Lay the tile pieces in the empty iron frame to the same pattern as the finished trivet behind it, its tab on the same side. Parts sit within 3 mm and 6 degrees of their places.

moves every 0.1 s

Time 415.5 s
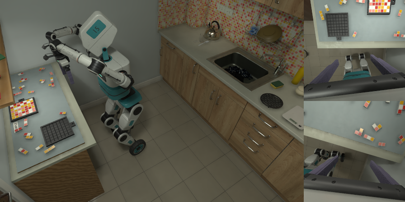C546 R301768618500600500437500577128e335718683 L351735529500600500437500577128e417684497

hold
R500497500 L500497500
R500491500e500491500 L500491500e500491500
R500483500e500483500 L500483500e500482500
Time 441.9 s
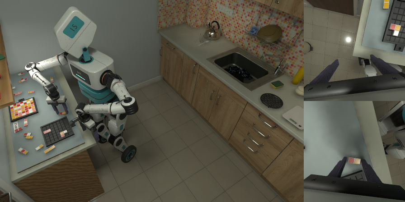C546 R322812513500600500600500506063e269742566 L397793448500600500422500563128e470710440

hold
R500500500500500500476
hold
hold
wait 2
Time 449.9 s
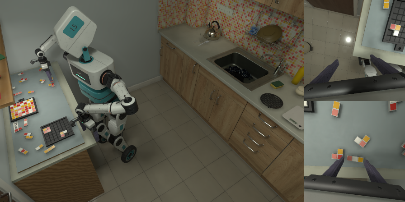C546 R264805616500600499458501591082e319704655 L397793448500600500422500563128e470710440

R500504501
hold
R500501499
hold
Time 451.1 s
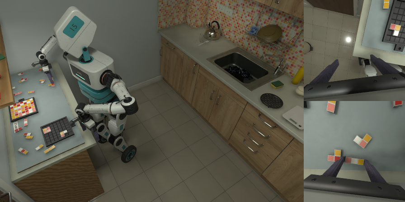C546 R264812616500600500458500591082e316705654 L397793448500600500422500563128e470710440

hold
R500500501500500500482
hold
hold
hold
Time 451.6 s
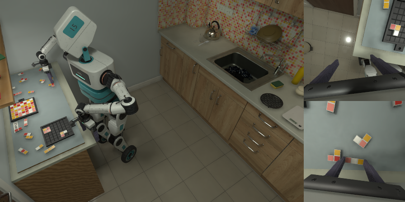C546 R264812617500600500458500591073e316705654 L397793448500600500422500563128e470710440

hold
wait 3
R500493499
R500485498
R503479493500496500500
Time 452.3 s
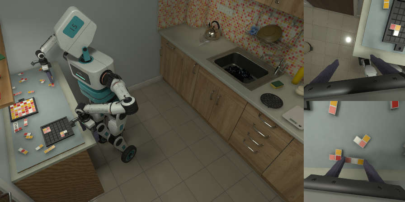C546 R264807616500600500458500591073e317704655 L397793448500600500422500563128e470710440

R506478485500490500500
R511483471500480500500
R516490456500471500500e487506497
R520496446500465500500e476511493
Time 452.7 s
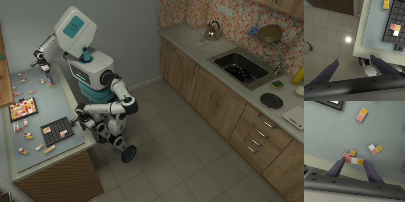C546 R270801601499600501429499571073e316704654 L397793448500600500422500563128e470710440

R522500441499462499500e466514488
R523501439499461499500e458518481
R522500439500461500500e453524476
R522500440500461500500
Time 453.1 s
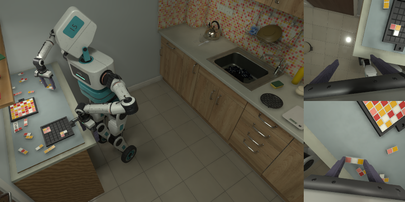C546 R279801575499600501402499519073e298712647 L397793448500600500422500563128e470710440

R522500439499461499500
R522500439499461499500
R522500439499461500500
R522500439499461500500
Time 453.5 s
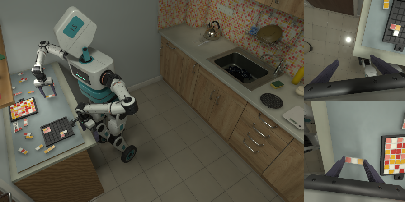C546 R289801548500600500408500460073e277728625 L397793448500600500422500563128e470710440

R522500439500461500500e471534427
R523500439500461500500e479526426
R523500438499461500500e488519427
R523500439499460500500
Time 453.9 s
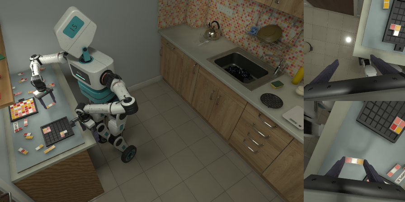C546 R298801521500600501447501415073e267740593 L397793448500600500422500563128e470710440

R523500439499460500500
R523500439499461500500
R523500439499461500500
R523500439499461499500
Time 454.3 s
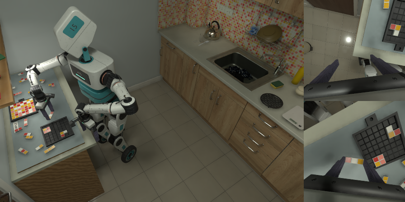C546 R308801495500600501504501400073e271744562 L397793448500600500422500563128e470710440

R522500440499461499500
R519502447498466500500
R516504457498472500500
R510506472499482500500
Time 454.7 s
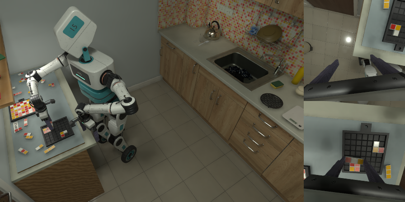C546 R316802474500600501549501413073e281742541 L397793448500600500422500563128e470710440

R504508485499491500500
R501507494
R500505499499499499500
hold
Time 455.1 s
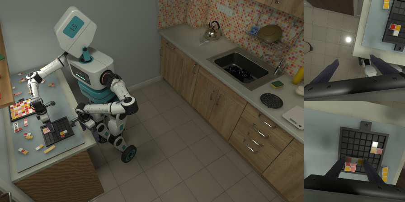C546 R316805471500600500554500416073e283743538 L397793448500600500422500563128e470710440

hold
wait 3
R501503501
R502507501
R501509501
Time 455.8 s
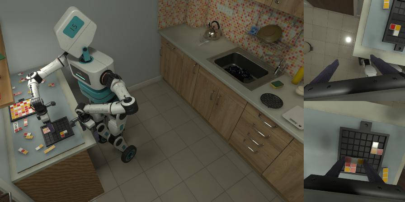C546 R317806472500600500554500416073e283744539 L397793448500600500422500563128e470710440

R500508500
R500507500
R500506500500500500510
R500504500500500500509
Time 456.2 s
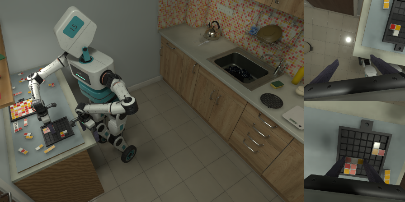C546 R317809472500600500554500416073e283745539 L397793448500600500422500563128e470710440

hold
hold
hold
hold
hold
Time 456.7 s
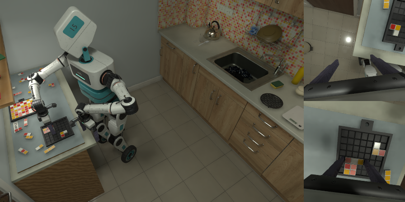C546 R317810472500600500554500416082e283746539 L397793448500600500422500563128e470710440

hold
R500495500
R499491500
R494488500
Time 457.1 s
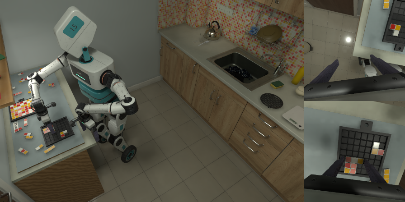C546 R317808472500600500554500416082e283745539 L397793448500600500422500563128e470710440

R487487500500499500460
R474489501500498500460
R460493501500498500460e488488512
R448497501500498500500e487489515
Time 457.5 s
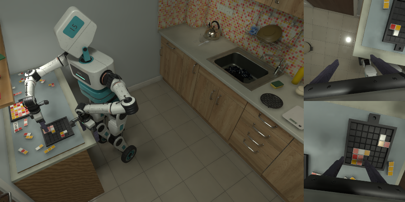C546 R303803472500600500556500417078e279741542 L397793448500600500422500563128e470710440

R442499502500497500500
R440500502500496500471
R440500502500496501500
R440500501500497501500
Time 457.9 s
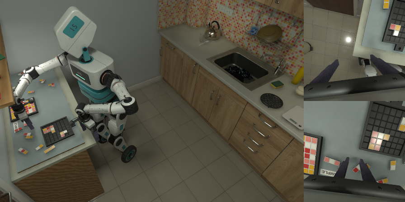C546 R277803473501600501560500420039e276738548 L397793448500600500422500563128e470710440

R442500501500497501500
R450501501499497501500
R461504501499497501500
R476507501
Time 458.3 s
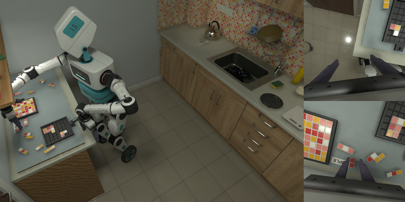C546 R257804474501600500563500423038e276737547 L397793448500600500422500563128e470710440

R489508500
R497506499
R500504499
R500502500
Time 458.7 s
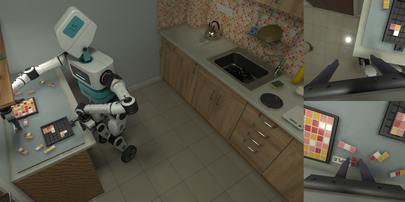C546 R255807474500600500564500423038e276738546 L397793448500600500422500563128e470710440

hold
hold
R501505500
R502511501
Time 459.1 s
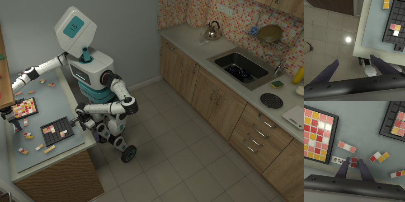C546 R255807474500600500564500423038e276738546 L397793448500600500422500563128e470710440

R501513501
R500510500
R500506499500499500500
R500502500
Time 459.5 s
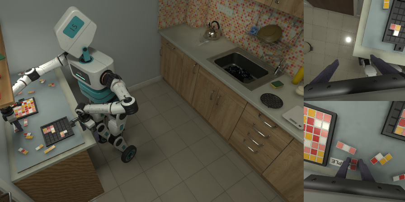C546 R255812474500600500564500423038e277740546 L397793448500600500422500563128e470710440

hold
R500500500500500500476
hold
hold
hold
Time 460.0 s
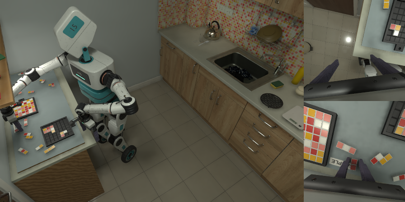C546 R255812474500600500564500423038e277740546 L397793448500600500422500563128e470710440

hold
hold
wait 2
R500493500
R500485500500501500500
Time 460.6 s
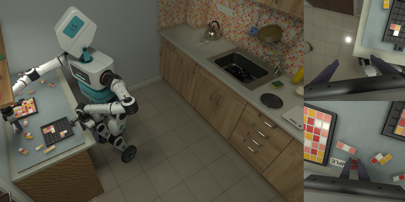C546 R256811474500600500564500423023e277740546 L397793448500600500422500563128e470710440

R503479500500505500500
R507478499500511500500
R514482496500521500500e499492499
R520490494501530500500e502496497
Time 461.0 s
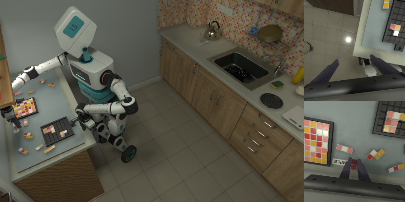C546 R258803474500600500554500416023e276736547 L397793448500600500422500563128e470710440

R525496493500537500500e502501496
R528499492500542500500e503502496
R529500493500544499500
R529500493500544499500
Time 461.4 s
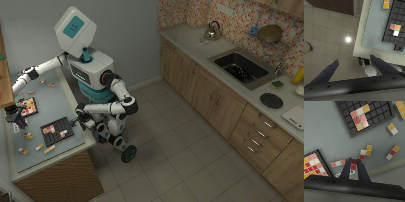C546 R270801470500600500491500400023e277737545 L397793448500600500422500563128e470710440

R529500492500544500500
R529500492500544500500
R529500492500544499500
R528500492500544499500
